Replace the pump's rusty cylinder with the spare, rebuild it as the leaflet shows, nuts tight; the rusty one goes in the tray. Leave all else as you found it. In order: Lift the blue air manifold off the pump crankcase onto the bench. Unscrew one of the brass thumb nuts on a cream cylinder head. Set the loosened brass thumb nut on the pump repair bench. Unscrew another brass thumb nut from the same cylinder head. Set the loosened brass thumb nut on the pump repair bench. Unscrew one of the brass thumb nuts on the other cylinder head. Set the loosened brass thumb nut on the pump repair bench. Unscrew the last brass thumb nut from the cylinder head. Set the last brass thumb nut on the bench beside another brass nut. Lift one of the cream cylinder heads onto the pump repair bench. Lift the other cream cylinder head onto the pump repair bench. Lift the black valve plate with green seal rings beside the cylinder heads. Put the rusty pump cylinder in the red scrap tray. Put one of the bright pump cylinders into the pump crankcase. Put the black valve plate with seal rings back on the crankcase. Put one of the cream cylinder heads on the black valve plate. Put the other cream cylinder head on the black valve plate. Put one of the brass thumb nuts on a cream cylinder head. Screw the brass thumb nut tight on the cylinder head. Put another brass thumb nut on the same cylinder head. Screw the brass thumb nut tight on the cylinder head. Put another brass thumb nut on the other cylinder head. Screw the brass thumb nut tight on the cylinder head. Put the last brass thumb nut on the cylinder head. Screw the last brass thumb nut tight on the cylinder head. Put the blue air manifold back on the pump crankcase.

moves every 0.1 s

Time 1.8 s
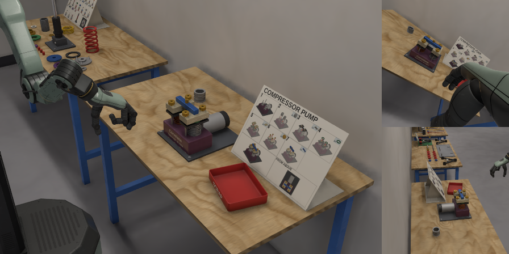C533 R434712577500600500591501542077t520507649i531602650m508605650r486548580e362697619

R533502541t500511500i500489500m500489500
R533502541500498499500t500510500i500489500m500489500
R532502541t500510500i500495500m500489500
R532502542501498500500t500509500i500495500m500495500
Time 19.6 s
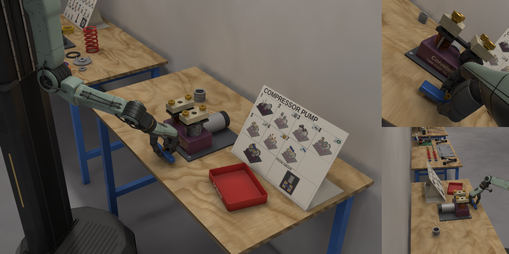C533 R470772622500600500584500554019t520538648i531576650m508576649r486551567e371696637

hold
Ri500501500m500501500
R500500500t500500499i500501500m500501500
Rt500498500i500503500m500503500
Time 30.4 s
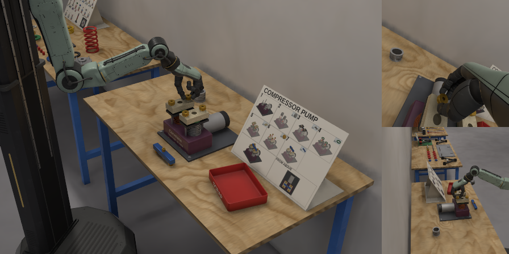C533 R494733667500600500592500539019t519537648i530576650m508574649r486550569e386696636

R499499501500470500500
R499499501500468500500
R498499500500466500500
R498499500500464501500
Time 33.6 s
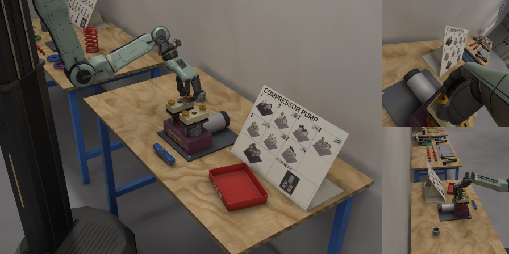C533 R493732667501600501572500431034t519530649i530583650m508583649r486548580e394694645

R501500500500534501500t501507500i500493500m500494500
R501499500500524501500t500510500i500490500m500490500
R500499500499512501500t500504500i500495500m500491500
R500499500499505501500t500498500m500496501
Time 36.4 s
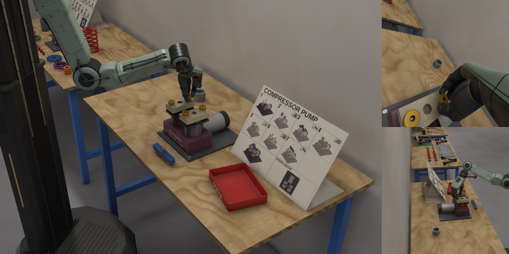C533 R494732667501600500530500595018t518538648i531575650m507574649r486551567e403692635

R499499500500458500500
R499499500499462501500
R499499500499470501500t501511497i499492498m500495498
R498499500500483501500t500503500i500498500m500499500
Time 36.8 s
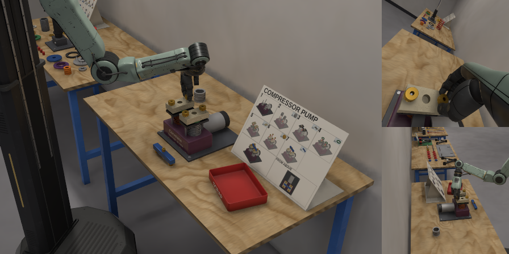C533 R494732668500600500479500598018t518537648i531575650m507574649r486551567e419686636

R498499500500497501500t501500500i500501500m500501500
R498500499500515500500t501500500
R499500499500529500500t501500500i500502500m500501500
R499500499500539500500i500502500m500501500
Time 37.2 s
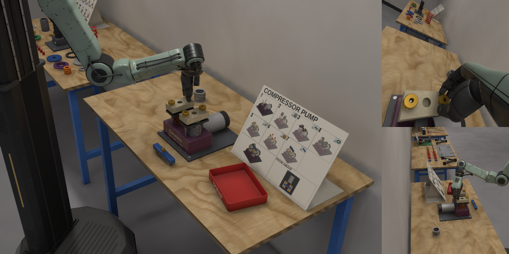C533 R494732667499600500505500600023t517535649i531577650m507577649r486551567e415688635

R500500500499544500500t501497500i500504500m500503500
R500500500500543499500t502494499i500506499m500506499r500498505
R501500500500540498500i500505500m501507500r500497507
R501499499500538499500t501497500i500503500m501505501r500498509
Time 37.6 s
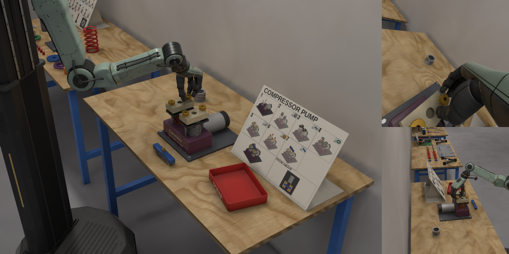C533 R493733667499600500562501578034t519530648i531582650m508583649r486549573e397694635

R501498499500536499500m501501501r500499507
R501498500500533498500r500500505
R501499500500532498500r500500503
R501499500500531498500m500499500
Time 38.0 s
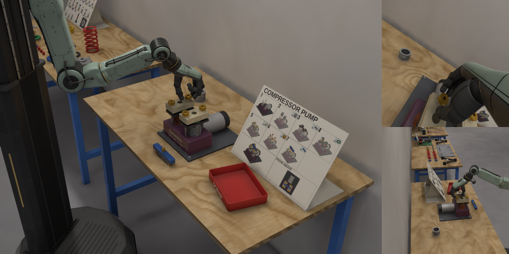C533 R493733667499600500592501539034t519530649i531583650m508583650r486548579e387695636

R501498500500531499500r500500501
R501498500500530499500
R501499500500530499500
R500499500499530499500
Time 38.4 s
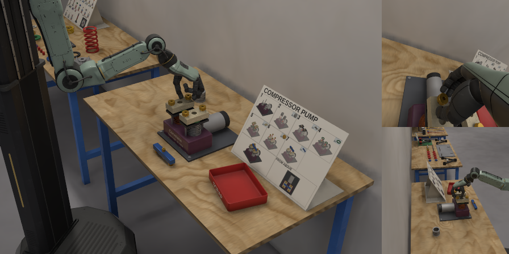C533 R493733667499600501600501494034t519530649i531583650m508583650r486548579e384696637

R500499501499531499500
R501499501500531499500
R501499500500532500500
R501499500499535500500
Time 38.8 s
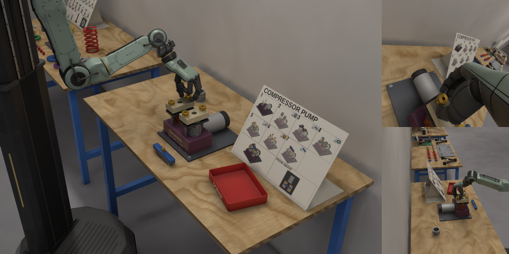C533 R493733667500600501585500448034t519530649i531583650m508583650r486548580e389695641

R501499500499538500500t500501500i500499500
R501499501500537500500t500504500i500495500m500496500
R501499501500533500500t500508500i500492500m500493500
R500499500499524501500t500505500i500494500m500490500
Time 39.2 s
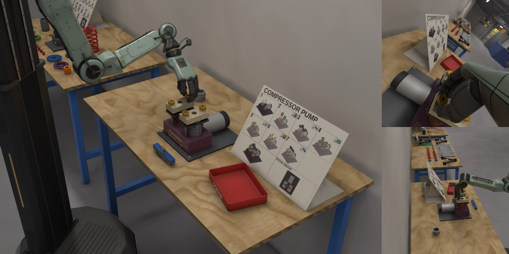C533 R494732668501600500548500412024t519534649i531577650m508578650r486548580e400692649

R500499500500513501500t500501500i500494500m500495500
R501499499500497501500t501501500i500498500m500500499
R501500499500479500500t501509498i499495499m500499499r500500499
R500500500500468500500t502517495i499493497m499495497r500500496
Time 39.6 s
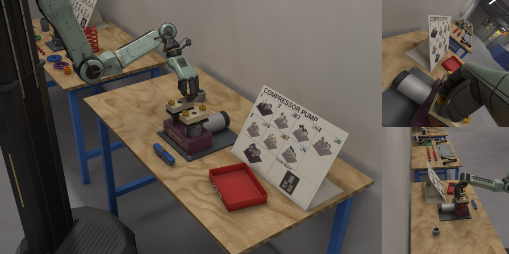C533 R494732667500600500560500420021t520535649i531575651m508575649r486548579e400692649

R499500500500463500500t502522494i499491497m499492497
R499499499500461500500t501519494r500500496
R500499499501463499500t501519495i498489497r500500497
R500499499501466499500i498488496r500500497
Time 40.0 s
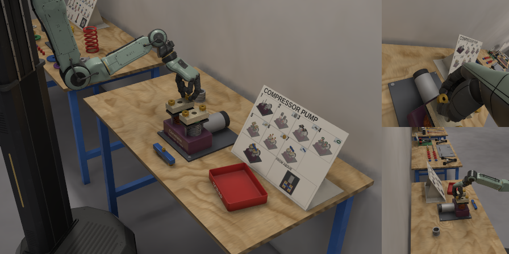C533 R494732667499600500593501464019t520537649i531576650m507573649r486548574e389695641

R500499500501467499500r500501497
R500499500501468499500r500501497
R500499500501469499500
R500499500500470499500r500501497
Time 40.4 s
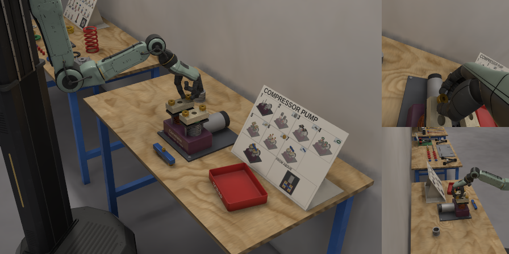C533 R494732667500600500599500511018t520537649i531575650m507574649r486549571e384696637

R499499500500471500500
R499499500501470500500
R500499500501470500500t500517494m500492497r500501498
R499499500501470500500
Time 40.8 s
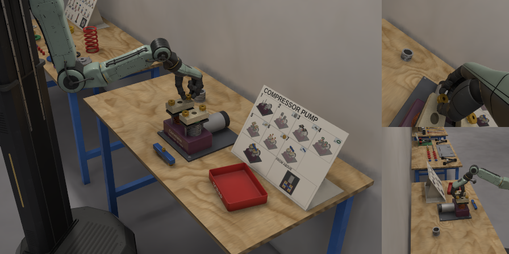C533 R494732667500600500584500554018t519537648i531576650m507574649r486551568e387695636

R499499500500468500500
R499499500500466500500
R499499500500464501500
R499499500500461501500
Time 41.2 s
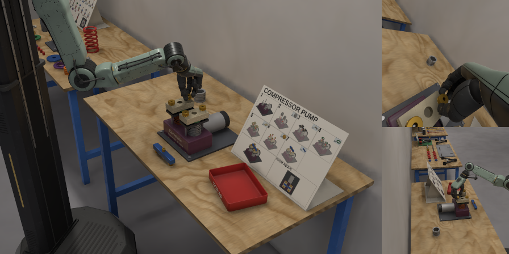C533 R494732667501600500545500589018t518537648i531575650m507574649r486551567e398694635

R499499500500458501500
R499499500500458501500t503518495r500501500
R498499500500462501500
R498499500500470501500t502512497i498493498m500495498
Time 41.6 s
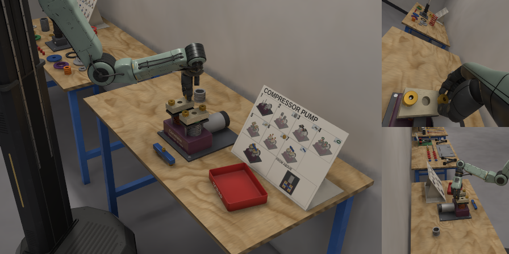C533 R494732668500600500487500599019t518537648i531574650m507574649r486552567e416688635

R498499499500483500500t500503500i500499500m500499500r500499500
R498499499499498500500t500500499i500501500m500501500
R498499499499515501500t500500499
R499500499500529501500t500500499i500501500m500501500
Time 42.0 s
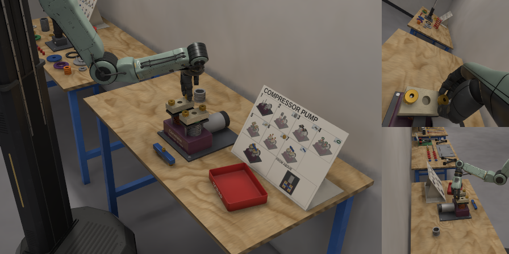C533 R494732668499600500492500600022t517535648i531576650m507576650r486551567e418687636

R499500499500539500500t501500500i500502500m500501500
R499500500499544499500t501497500i500504500m500503499
R500500500500543499500t501495501i500506500m500506500r500499505
R501500500500540499500t501495501m501506500r500497507
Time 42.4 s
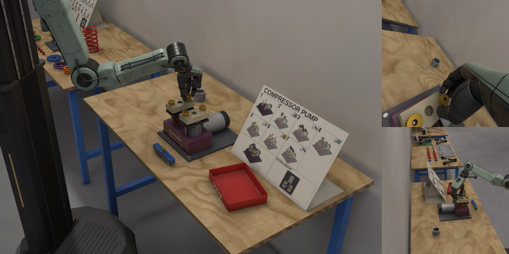C533 R493732668499600500551500586030t518532648i531580650m507581649r486550570e401693635

R501499499500538499500t501497500r500497508
R501499499500535498500t501499500m501501500r500499507
R501499500500533498500r500500505
R500499500500532499500t501500500m500499500
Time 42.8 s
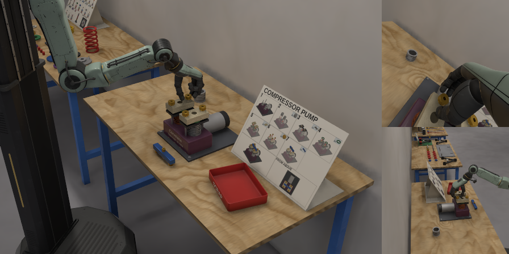C533 R493732667499600500587501550034t519530649i531582650m509583650r486548578e389695636

R500499500500531499500r500500502
R501499500499531498500
R501498500499530498500
R501498500500530499500
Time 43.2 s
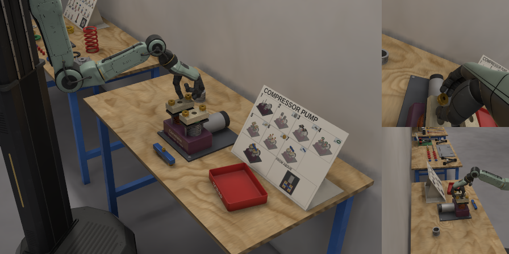C533 R493732667499600500600501506034t519530648i531582650m508583650r486548580e384696637

R501499500500531499500
R501499500500531499500
R500499500500531500500
R500499500499532500500
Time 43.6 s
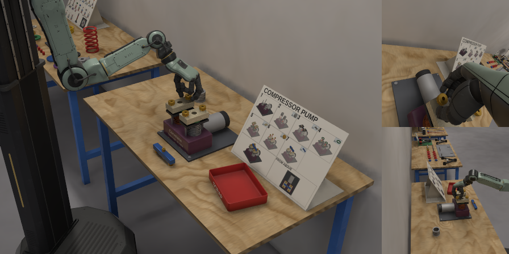C533 R493732667500600501591500459034t519530648i531582650m508583650r486548580e387695639

R501500501499535500500
R501500501500537500500i499499500
R501499500500537500500t500503500i499496500m500497500
R501499500499534501500t500507500i500494500m500493500
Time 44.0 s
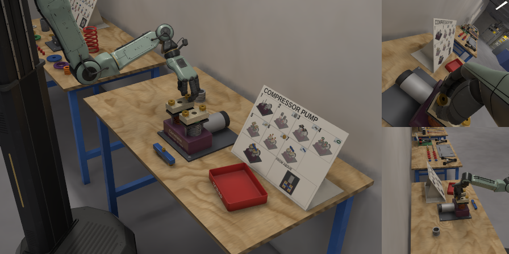C533 R494732667501600501556500417031t519531648i530580650m508581650r486548580e398693647

R501499500499525501500t500510500m500490500
R500499500500512500500t500504500i500494500m500495500
R500499500500504500500t501498500i500495500m500495500
Rt501504499i499497499m500499499
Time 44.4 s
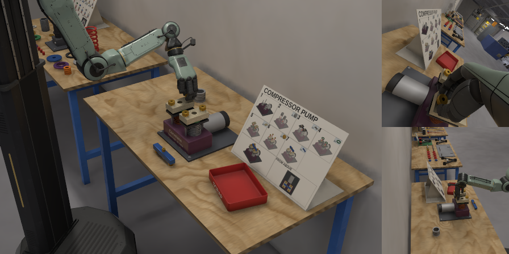C533 R494732667500600500541500409022t519534649i531575651m508574650r486548580e404691651

Rt502512497i499495498m499496498r500501497
R500500500t501515496i499495498r500500496
Rt501515496i499494498m500496498
R500499499500492500500i499493498r500500497
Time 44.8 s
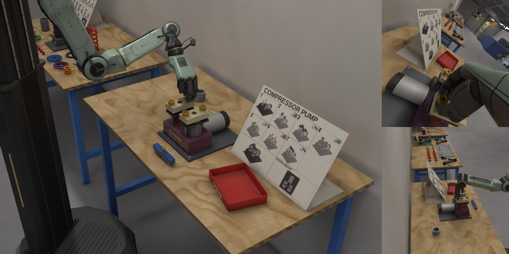C533 R494732668500600500543500410019t519537648i531575650m508573649r486548576e404691651

R500499499500479500500r500500497
R500499499500468500500r500500497
R500500499500463500500t502515496i499492498m499495498r500501497
R500500499500461499500t502518495i498491497m499493498r500501497
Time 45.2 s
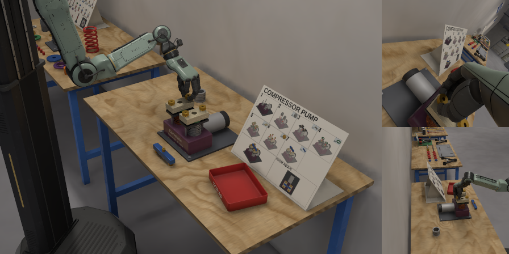C533 R494732667499600500580500440018t519537648i531575650m508573649r486549572e394694644

R500499499501463499500t502519495i498490497r500501497
R500499500501466499500r500501497
R500500500500467499500t501518494
R500500500500468499500
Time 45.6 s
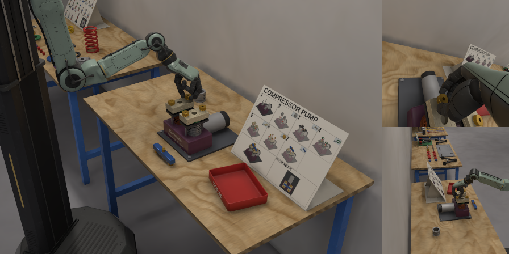C533 R494732667500600499599500488018t520537648i531575650m507573649r486550569e385695638

R500499500501470500500t500518494r500502498
R500500500501471500500
R500500500501470500500
R499499500501470500500
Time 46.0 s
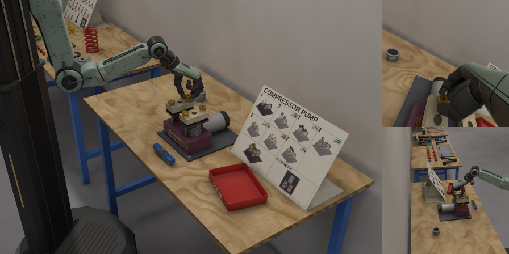C533 R494732667500600500594500534018t519538648i531576650m507573650r486552567e385696636

R499500500500470500500
R499500500500470500500
R499499500500469500500
R499500500500466501500
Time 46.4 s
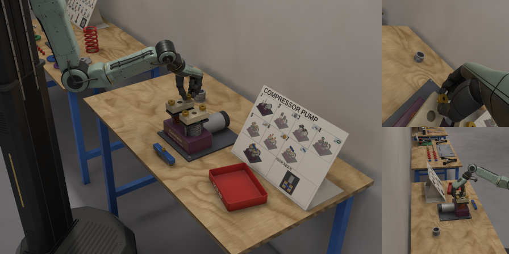C533 R494732667501600500568500573018t518538648i531575650m507573650r486552567e391695636

R499500500500464501500
R499500500500461501500
R499500500500458501500
R499499500500458501500
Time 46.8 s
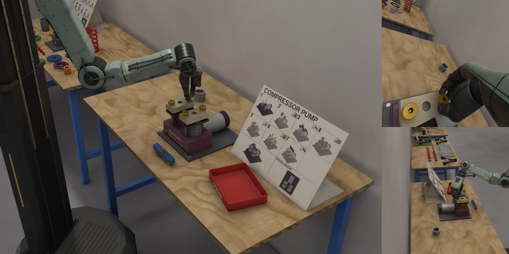C533 R494732667501600500514500599018t518538648i531575650m507574650r486552567e408691635

R499499500500462501500
R498499500500470501500t501511497i499493498m500495498
R498499500499483500500t500503500i500499500m500499500
R498499500499497500500t501500500i500501500m500501500
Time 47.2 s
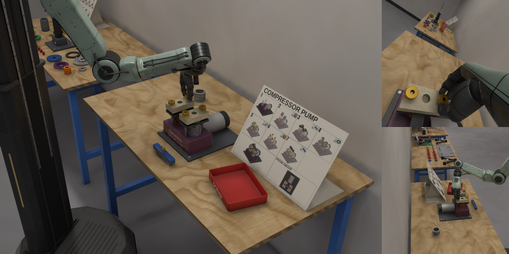C533 R494732668500600500477500597019t517536649i531575650m507574650r486552567e420686636

R498500499500515500500t501500500
R499500499500529500500t501500499i500502500m500501500
R499500499499539500500i500502500m500501500
R500500500499544500500t501497500i500504500m500503500
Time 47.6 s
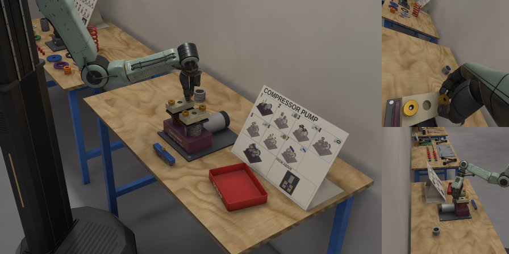C533 R493732667499600500522501598023t517535648i531577650m507578651r486552567e410690635

R500500500500543499500t502494500i500506500m500507499r500498505
R500500499500540499500m501507499r500497507
R501499499500538499500i500503500m501504500r500497509
R501499500500536498500t501499500r500499507
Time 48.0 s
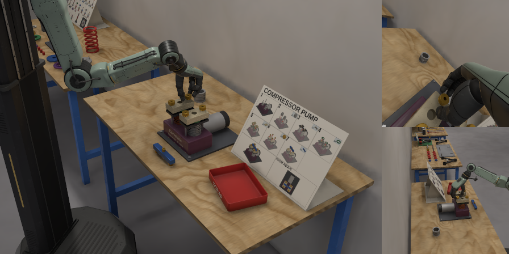C533 R493732667499600500572501569035t519529648i531583650m508584650r486549575e394694636

R501499500500533498500m500499500r500499505
R501498500500532498500r500500503
R501498500500531499500r500500502
R501499500500531499500
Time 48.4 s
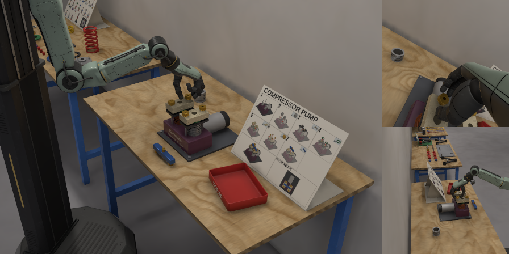C533 R493732667499600500596501528035t519529648i531583650m508583650r486548579e386696636

R501499500500531499500
R500499500499531499500
R500498500499531499500
R501499500500532499500
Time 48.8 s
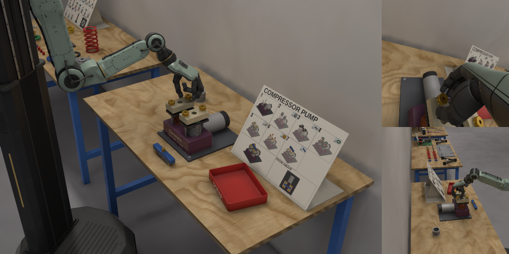C533 R493732667499600500598501481035t519529648i531583650m508583650r486549580e385696638

R501500500500532499500
R501499500499533500500
R501499500499536500500
R501499501499538500500i500498500m500499500
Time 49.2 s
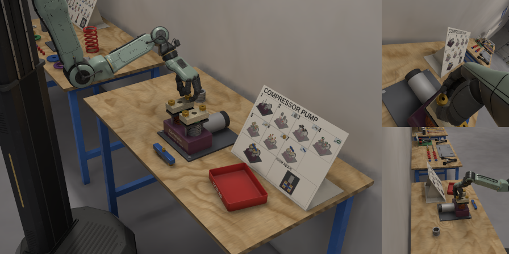C533 R493732667500600500575500434035t519529648i531583650m508583650r486549580e392694643

R501499501500536500500t500503501i500495500m500496500
R501499500500532500500t500507501i500492500m500492500
R500499500499522501500t500510500i500494500m500490500
R500499500499510501500t500505500i500494500m500495500
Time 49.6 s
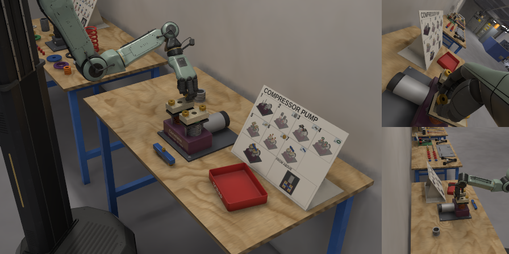C533 R494732668500600500543500410022t519534649i531576650m508575650r486549580e403691650

R500499500500493500500t500501500i500498500
R500500499500477500500t501507498i499496499m500499499r500500499
R500500499500467500500t502515496i499493498m500496498r500500496
R500500500500462500500t502521494i498490497m500493497
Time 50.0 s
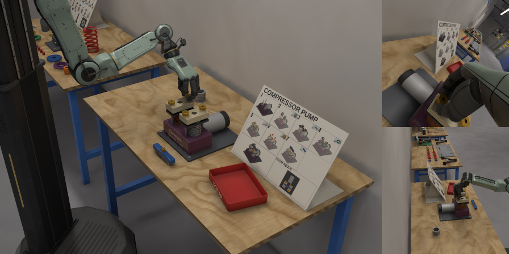C533 R494732667500600500572500431020t520536649i531575650m508574649r486549577e397693646

R500500500500461500500r500500496
R500499500501463500500t502520494i498488496m500492497r500500497
R500499500501466499500r500500497
R500499500501468499500r500501497
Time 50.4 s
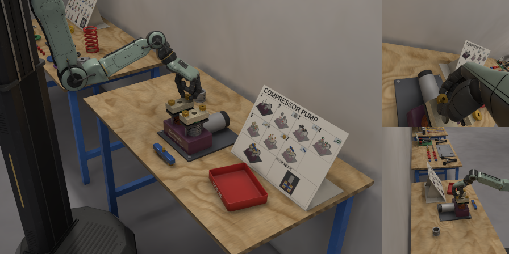C533 R494732667500600499598500478018t520537649i531575650m508573649r486549573e387695639

R500499500501468499500r500501497
R500499500501469500500
R499499501501470500500r500501497
R499499501501470500500
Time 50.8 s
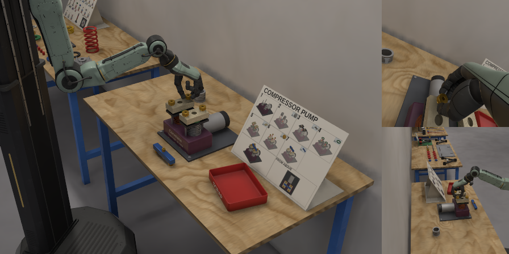C533 R494732667500600500597500525018t519537649i531575650m508573649r486550570e384696637

R499499501500469500500
R499499501500469500500r500501498
R499499501501470500500
R499500501501468501500
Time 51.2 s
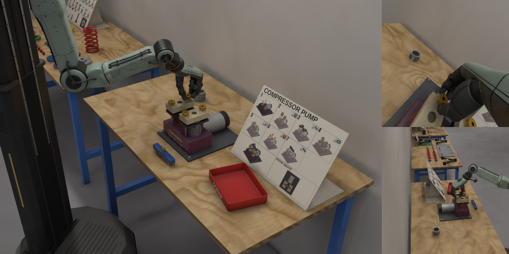C533 R494732667501600500575500566018t519537649i531575650m508573649r486551567e390695636

R498499501500465501500
R498499500500463501500
R498500500500460501500
R498500500500457501500
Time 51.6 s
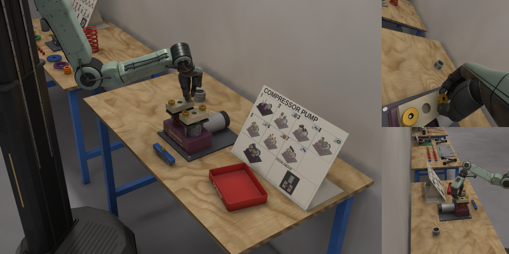C533 R494732667501600500525500597018t518537649i531575650m508573649r486551567e404692635

R498499500500459501500
R497499500500464501500
R497499500500474501500t502510498i499494499m500496499
R497499500499486501500t500501500i500501500m500499500
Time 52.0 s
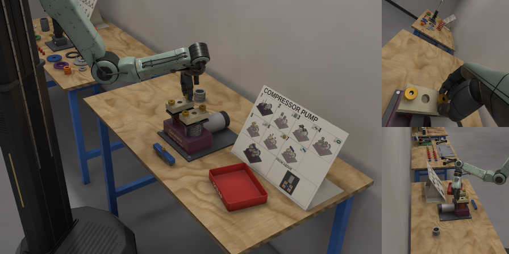C533 R494732668501600501479499598019t518536649i531575651m508574650r486551567e419686636

R497499499499502501500t500499500m500501500
R497500499499519501500
R498500499500532501500t501500500i500501500m500501500
R498500499500540501500t501500500i500502500m500501500
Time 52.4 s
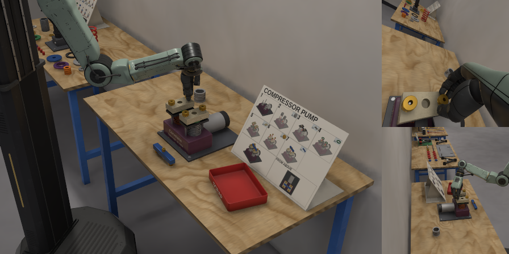C533 R494732667500600500511500599023t518535649i531577650m508576650r486551567e413689635

R499500499500544500500t501496499i500505500m500505499r500500501
R500501500499542500500t501494500i500506500m500507499r500498506
R500500500500539499500t501495500m500507499r500499506
R500500500500537499500m500504500r500499506
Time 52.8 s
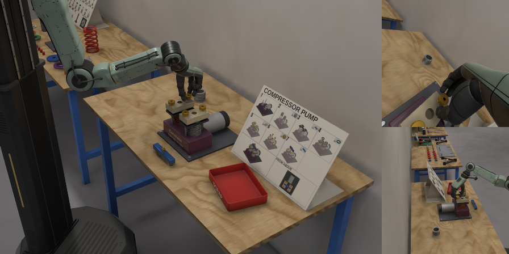C533 R494732667499600500566500575035t519530649i531583650m508584649r486550573e396694635

R500500500500535499500m500500501r500499506
R500500500500533499500r500499506
R500500500500531499500
R500499500499531499500m500499500
